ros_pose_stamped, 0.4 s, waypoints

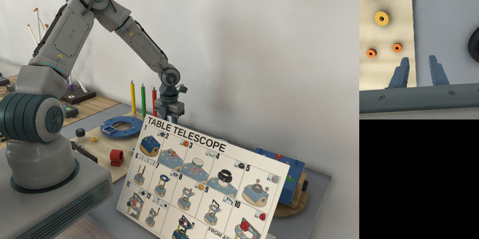R 546 -21 91, 0 0 -100, 6 -100 0, 33. Base. Camera -198 -623 619, 72 53 -45, 60 -80 1
pose: {position: {x: 0.5463, y: -0.0210, z: 0.0911}, orientation: {x: -1.000, y: -0.028, z: -0.001, w: 0.000}}
gripper: {position: 0.0328}
base: {forward: 0.0000, left: 0.0000, turn_left: 0.000}

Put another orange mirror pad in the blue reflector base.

pose: {position: {x: 0.5397, y: 0.0918, z: 0.0557}, orientation: {x: -0.999, y: -0.033, z: -0.001, w: 0.000}}
base: {forward: -0.0002, left: 0.0000, turn_left: 0.000}
